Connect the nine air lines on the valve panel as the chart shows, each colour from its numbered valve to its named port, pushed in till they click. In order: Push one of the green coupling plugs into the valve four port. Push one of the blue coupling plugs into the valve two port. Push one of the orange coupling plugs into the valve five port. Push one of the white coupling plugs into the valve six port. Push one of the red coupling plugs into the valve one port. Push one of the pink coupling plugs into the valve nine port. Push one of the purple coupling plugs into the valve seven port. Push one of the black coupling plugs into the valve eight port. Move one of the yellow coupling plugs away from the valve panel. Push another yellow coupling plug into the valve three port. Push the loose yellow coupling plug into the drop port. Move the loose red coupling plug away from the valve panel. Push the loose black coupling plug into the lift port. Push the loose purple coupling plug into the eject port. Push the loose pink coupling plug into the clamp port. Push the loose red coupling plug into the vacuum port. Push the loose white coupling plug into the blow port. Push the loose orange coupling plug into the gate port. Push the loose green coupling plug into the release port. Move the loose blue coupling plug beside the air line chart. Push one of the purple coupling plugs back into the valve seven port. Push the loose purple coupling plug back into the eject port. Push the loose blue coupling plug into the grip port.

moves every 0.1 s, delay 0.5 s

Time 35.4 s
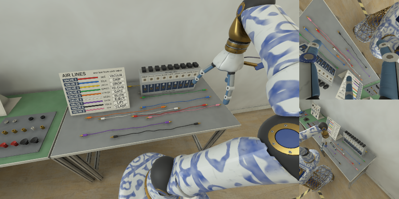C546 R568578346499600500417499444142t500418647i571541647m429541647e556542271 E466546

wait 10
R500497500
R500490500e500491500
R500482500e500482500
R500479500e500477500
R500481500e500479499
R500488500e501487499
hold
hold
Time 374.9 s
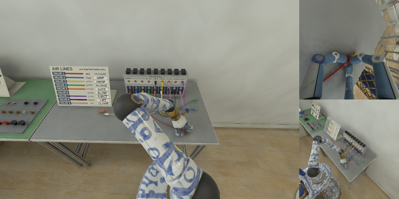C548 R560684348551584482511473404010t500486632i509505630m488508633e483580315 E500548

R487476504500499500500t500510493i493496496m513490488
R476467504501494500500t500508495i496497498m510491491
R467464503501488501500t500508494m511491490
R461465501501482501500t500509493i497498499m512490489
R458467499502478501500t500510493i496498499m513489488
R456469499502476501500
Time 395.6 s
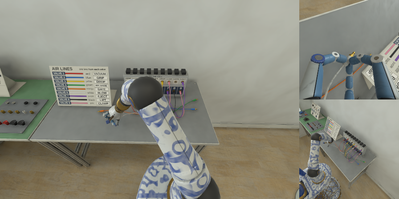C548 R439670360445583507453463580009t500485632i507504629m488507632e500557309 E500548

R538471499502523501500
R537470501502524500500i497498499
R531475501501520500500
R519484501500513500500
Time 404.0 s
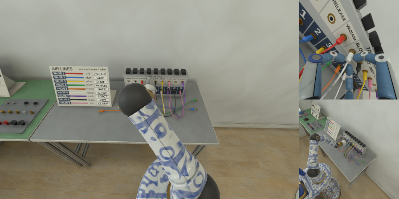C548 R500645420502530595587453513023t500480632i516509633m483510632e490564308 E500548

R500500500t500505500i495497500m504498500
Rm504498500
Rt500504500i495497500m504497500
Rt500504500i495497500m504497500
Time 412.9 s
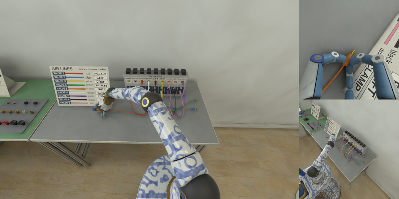C548 R411684389446584509473473592010t500484632i508505628m490508631e504600338 E500548

R506490499t500510493i494497497m509490491
R512478497i496497498m508490492
R519471485t500508495i499499501m506491494
R523473472t500508494i501500502
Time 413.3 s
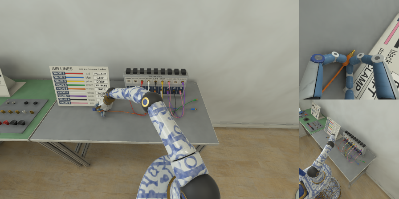C548 R411684389446584509473473592009t500484632i508505629m490508631e504600338 E500548

R524480460t500509493i500500501m507490492
R522487454t500510493i499499501m508489491
R521492451t500511492i497498500m509488490
R521493451i498498500
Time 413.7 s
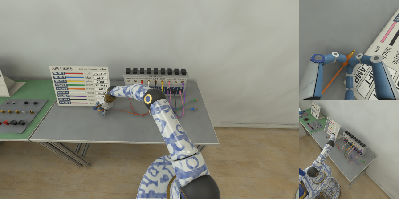C548 R414678388446583509473472592008t500485633i506503627m490508631e507595338 E500548

R522492452499500499500m509488489
R525490455499502499500i498499500
R532486465500506499500
R540481476500510499500t500511491i499499501m509487489
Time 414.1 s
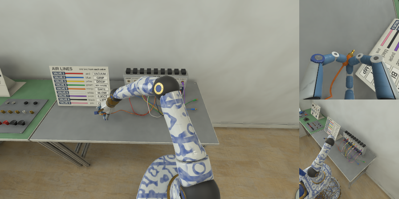C548 R424671372446583510474472592008t500485633i506503628m490507632e516576333 E500548

R544478487501513499500
R546476495501515499500
R545475499501515499500i500500502
R546475500501516499500
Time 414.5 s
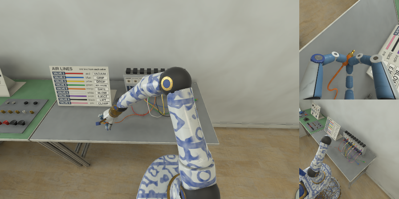C548 R434667353446584512476472593008t500484633i506503628m490507631e521560324 E500548

R546475500501516499500
R544475501501515499500
R539478501501514499500t500512491i501501503m509486489
R534481501501512499500
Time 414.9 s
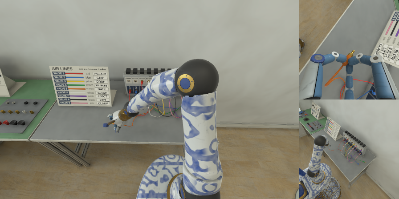C548 R453658349450583524495470595008t500484633i506503628m489507631e528545308 E500548

R529483501501510499500
R524486501501509499500
R519490501501507499500
R515491501500505500500t500511491i503501503m507489491
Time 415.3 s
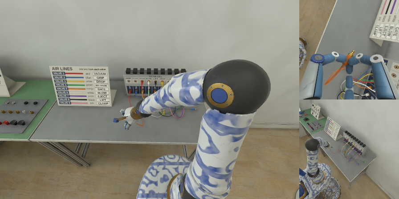C548 R471647349457583536515468593008t500484633i506503628m489507631e537536291 E500548

R515492501500505500500t500509493i504502503m505491493
R516492501500505500500
R516492500500505499500t500510492i501501502m506490493
R524489505501509500500i500500501e514499488
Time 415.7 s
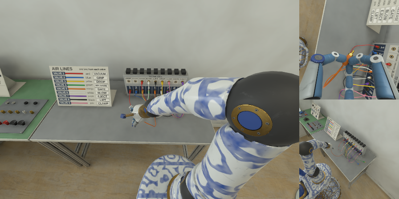C548 R483641349464583543528466590008t500484633i507503629m489507632e540532277 E500548

R537488513502514500500e516500486
R543491521503516501500e510500491
R543497527504516501500i497499499m508489492
R536501528504513502500t500511492i496498497m509489491
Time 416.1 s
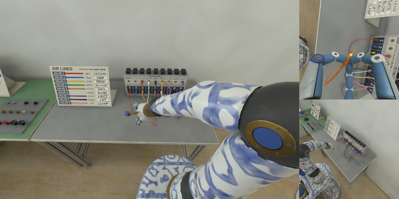C548 R489638350467583545534466588010t500485632i510505631m489507631e542531271 E500548

R528503526504511502500t500512491i494497496m510488490
R525504524504510502500m510488489
R523504522504509501500m510487489
R521503519503508501500t500511491i496498498
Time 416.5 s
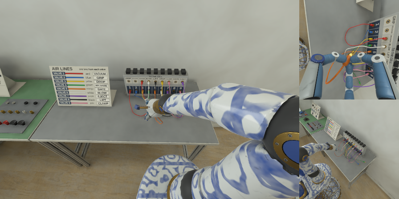C548 R504634356475581553551464578011t500485632i510505632m489507632e548531266 E500548

R520502517503507501500
R519502517503507501500i498498499
R520502518504508501500
R527503524504510502500
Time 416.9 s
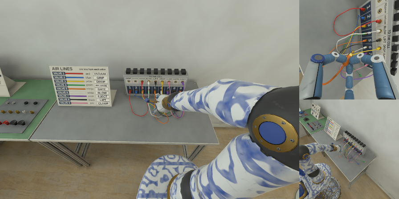C548 R517635366481578560563463568009t500485632i508505630m489507632e546531270 E500548

R536504530505512502500e511506524
R541505533506513503500
R540505534507514503500i498499500
R535508537506512503500
